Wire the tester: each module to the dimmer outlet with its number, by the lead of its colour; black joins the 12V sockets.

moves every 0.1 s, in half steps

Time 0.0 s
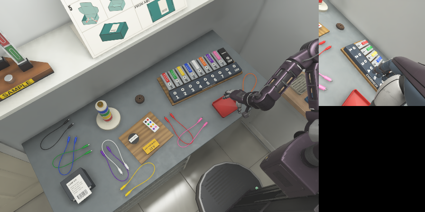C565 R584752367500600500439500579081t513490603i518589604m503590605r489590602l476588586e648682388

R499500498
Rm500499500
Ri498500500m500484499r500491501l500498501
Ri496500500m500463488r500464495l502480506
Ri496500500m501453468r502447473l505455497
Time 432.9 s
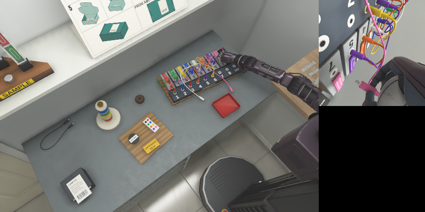C565 R592789470482538591402500480001t515529590i516547591m505538552r491537547l482535543e670754392

R498530497t503522486i505479483
R498514497t502518489i504482486r500500499
Rt502514492i504486490m500500499l500501500
Rt501511494i502488492
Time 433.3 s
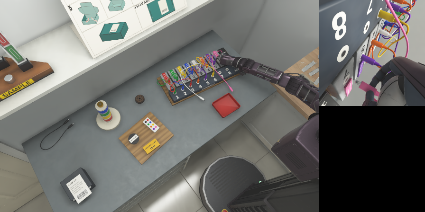C565 R592794470482538591402500480001t514529590i515547592m505538552r491536547l481535542e668754392

hold
Rm500500501
hold
hold
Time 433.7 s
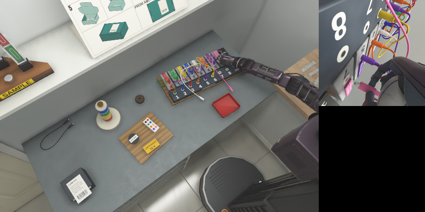C565 R592794470482538591402500480002t514529590i517547592m505538552r491536546l481536542e668754392

R499504498501500509500
R500510504501500513500
R502514503500500512500
R503514501
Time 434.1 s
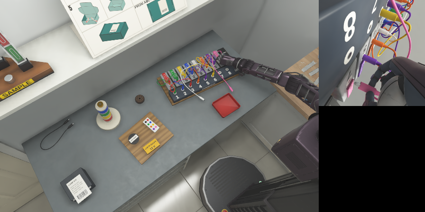C565 R592795470480537591402494480002t514529590i517547592m505538553r491536546l481536542e667752393

R501510497
R497506499
R497504499
R498506497
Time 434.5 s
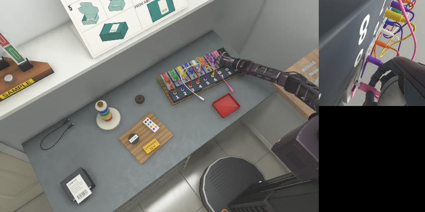C565 R592797471479537591402494480002t514529590i517547592m505538553r491536546l481536542e665752393

hold
Rt503514493i501487492l501499500
R501504497500500500500t504516491i502484490
Rt504519489i502482488
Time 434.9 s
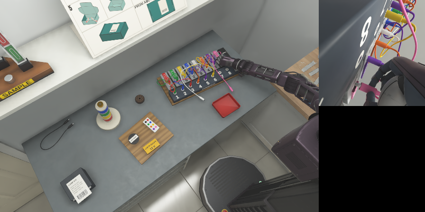C565 R592797470479537591402493480001t513529590i516547592m505538553r491536546l482535542e665752393

R501502497t505521487i504480485
Rt506523485i505479483
Rt506525482i505477480
hold
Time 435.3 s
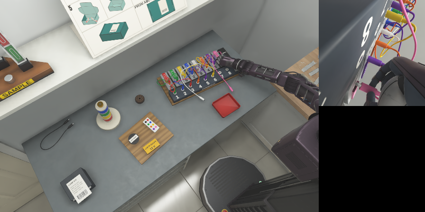C565 R592797470479537591402493480001t513529590i516547592m505538553r491536546l482535542e665752393

R500500496
R501498495
R503498494
R501498495t506523484i505478482
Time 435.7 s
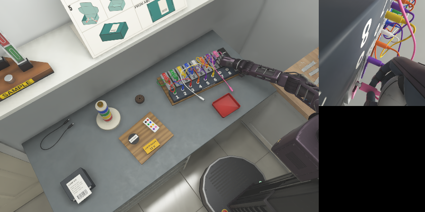C565 R592797470479537591402493480000t513530590i516547592m505538553r491536546l482535542e666752393

R503498494t505519488i504481486m500500499l500501500
R504500491t504514492i503485490r500501499l500501499
R506500490t503512494i502488492
R505504493t503513493i503486491l500500501
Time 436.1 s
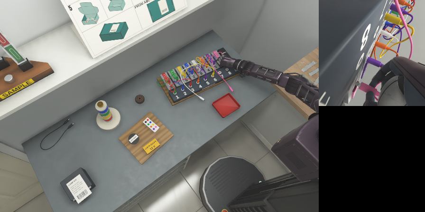C565 R593797469479537591402493480001t514529591i516547592m505538552r491537546l481536542e668753392

Rt503516491i503484489r500499501
Rt504519488i504482486m500500501
Rt504521486i504480484
Rt505523484i505479482
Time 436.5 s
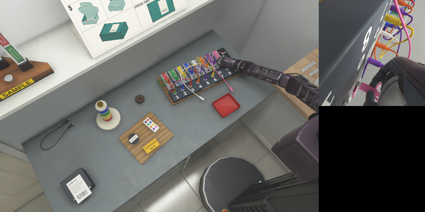C565 R593797469479536591402493480001t513529590i516547592m505538552r492536547l481536543e668753392

Rt505525483i506477480
R501504497
hold
R501506497
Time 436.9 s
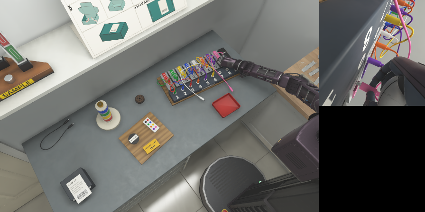C565 R593798469479536591402493480001t513530590i515547592m505538553r492536547l481536543e668753392

R501510497
R503516498
R503520498
R506522499
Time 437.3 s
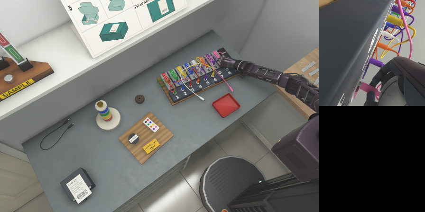C565 R593799469479536591402492480000t512530590i515547592m505538553r492536547l481536543e667753392

R506522499
R509524499
R507524500
hold
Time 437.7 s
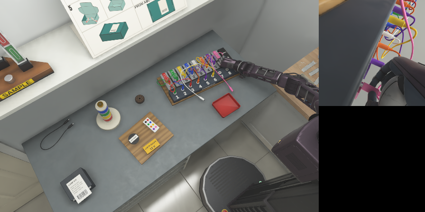C565 R594799469478536591402492480000t511531590i515548592m505538553r492536547l481536543e666752393

R504516500
R503508498
R502502499493500495500
R501498497488500495500
